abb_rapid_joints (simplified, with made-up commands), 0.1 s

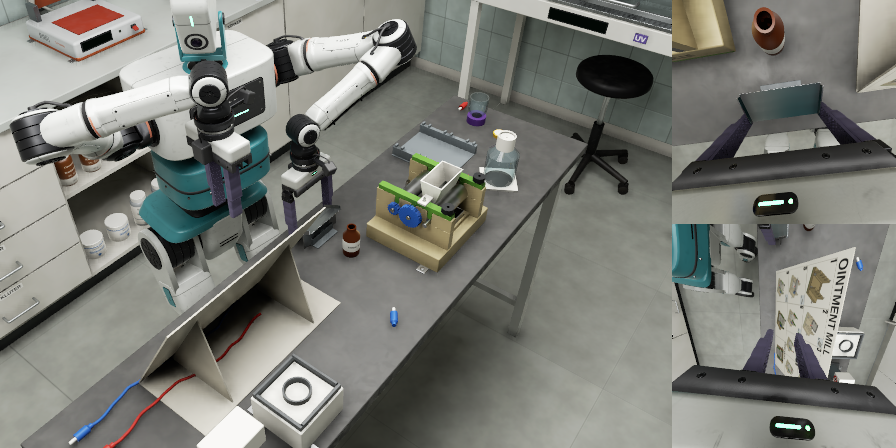R joints 136 42 -103 98 -54 103 144, 400 -200 315, 1 0 -100, 100 4 1, 40. L joints 113 26 -117 131 -87 66 109, 309 91 41, 6 1 -100, 14 -99 0, 122. Torso joints 378. Base. Camera 1238 -719 1122, -54 52 -66, 69 72 0
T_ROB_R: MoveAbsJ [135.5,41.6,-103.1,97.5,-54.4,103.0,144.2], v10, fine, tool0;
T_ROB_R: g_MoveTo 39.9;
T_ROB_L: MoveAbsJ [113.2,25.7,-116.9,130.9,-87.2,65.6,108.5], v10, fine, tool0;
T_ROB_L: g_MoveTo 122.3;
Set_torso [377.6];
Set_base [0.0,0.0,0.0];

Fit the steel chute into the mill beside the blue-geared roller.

T_ROB_R: MoveAbsJ [135.6,41.6,-103.1,97.6,-54.3,103.0,144.2], v10, fine, tool0;
T_ROB_L: MoveAbsJ [114.7,26.5,-115.3,131.1,-84.7,66.8,107.4], v80, fine, tool0;
T_ROB_L: g_MoveTo 112.3;
